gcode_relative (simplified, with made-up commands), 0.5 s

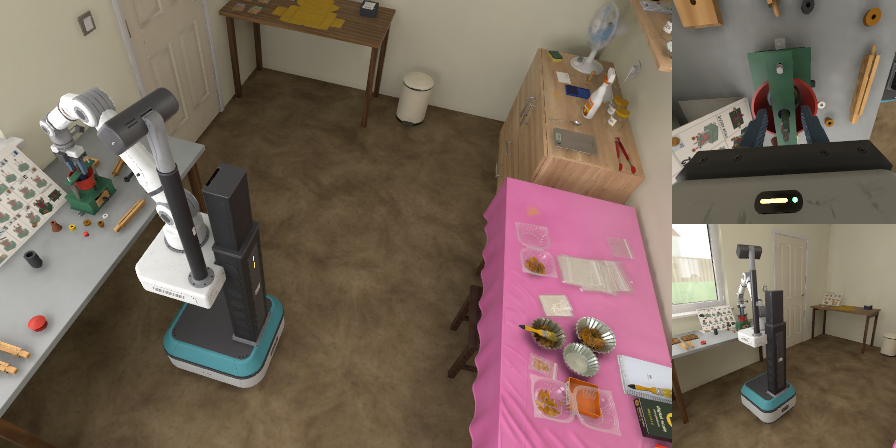R 608 -139 180, -1 0 -100, -100 0 1, 45. Base. Camera -667 831 1441, 12 -63 -77, -96 -27 7

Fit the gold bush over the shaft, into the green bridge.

G91 G1 X-19.0 Y19.1 Z74.2 A0.0 B-0.1 C-14.4 S35.6
